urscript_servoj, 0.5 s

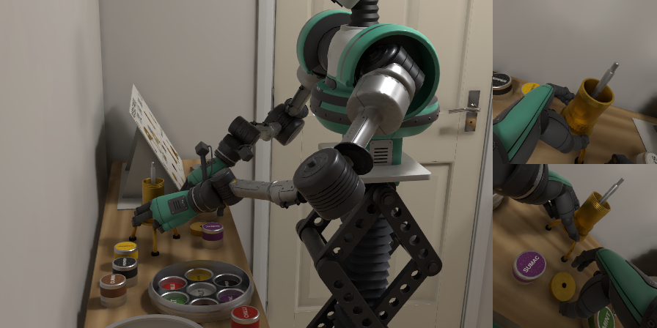R joints 20 34 -56 125 3 -84 58, 366 -52 51, 0 0 -100, 100 9 0, 69, tips 15 5 124, 24 89 126, 7 89 125, -10 40 66, -21 39 59. L joints 48 46 -86 110 -9 -41 147, 479 14 74, 28 -76 -58, -92 -38 5, 60, tips 15 -12 125, 24 -85 126, 6 -90 126, -10 -43 56, -22 -41 51. Torso joints 366. Base. Camera 461 1424 633, -13 -95 -30, -99 13 2
servoj([0.3409, 0.5915, -0.9748, 2.1854, 0.0549, -1.4711, 1.0060]) # right
rq_move(73) # right
set_thumb([0.015, 0.005, 0.124]) # right
set_index([0.024, 0.089, 0.126]) # right
set_middle([0.007, 0.089, 0.125]) # right
set_ring([-0.010, 0.040, 0.066]) # right
set_little([-0.021, 0.039, 0.059]) # right
servoj([0.8440, 0.8045, -1.4942, 1.9171, -0.1600, -0.7156, 2.5617]) # left
rq_move(94) # left
set_thumb([0.015, -0.012, 0.125]) # left
set_index([0.024, -0.085, 0.126]) # left
set_middle([0.006, -0.090, 0.126]) # left
set_ring([-0.010, -0.043, 0.056]) # left
set_little([-0.022, -0.041, 0.051]) # left
set_torso([0.366])
set_base([0.000, 0.000, 0.0000])

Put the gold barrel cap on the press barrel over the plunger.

servoj([0.3254, 0.5873, -0.9870, 2.1423, 0.0315, -1.4236, 1.0143]) # right
set_thumb([0.015, 0.006, 0.124]) # right
set_index([0.024, 0.088, 0.126]) # right
set_middle([0.007, 0.088, 0.125]) # right
set_ring([-0.010, 0.040, 0.065]) # right
set_little([-0.021, 0.040, 0.059]) # right
servoj([0.8431, 0.8045, -1.4940, 1.9173, -0.1621, -0.7158, 2.5623]) # left
rq_move(134) # left
set_thumb([0.016, -0.022, 0.124]) # left
set_index([0.023, -0.081, 0.126]) # left
set_middle([0.006, -0.083, 0.125]) # left
set_little([-0.021, -0.041, 0.051]) # left
set_base([0.000, 0.000, 0.0001])
